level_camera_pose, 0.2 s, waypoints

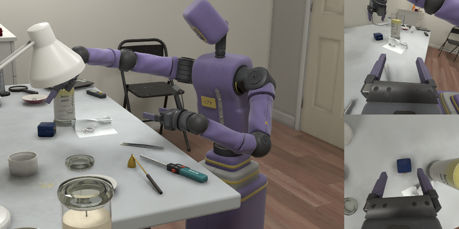R -407 435 1661, -57 82 0, 0 0 100, 68. L -50 458 1567, -77 0 64, 64 0 77, 68. Camera 575, 0 28 96, 100 -2 0
R398609665443582500500500600068 L488615642423500564564500577068

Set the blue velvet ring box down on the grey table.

done
